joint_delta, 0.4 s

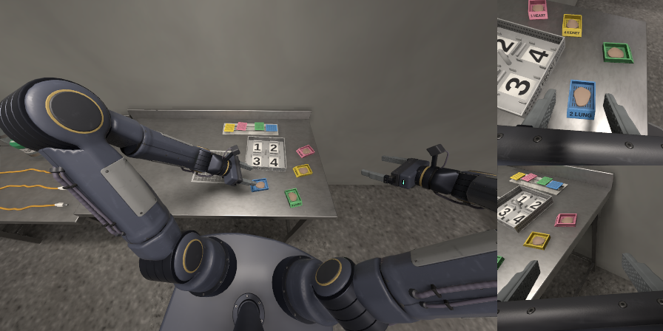R joints 33 17 -11 101 53 60 59, 471 -379 159, 60 56 -57, 67 -74 0, 110. L joints 6 21 4 132 68 28 43, 387 68 87, 27 -70 -66, -93 -36 0, 63. Torso joints 492. Base. Camera 44 12 655, 56 11 -82, 19 -98 0

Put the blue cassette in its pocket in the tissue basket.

R499500500502502491498500 L502540526503564460435500
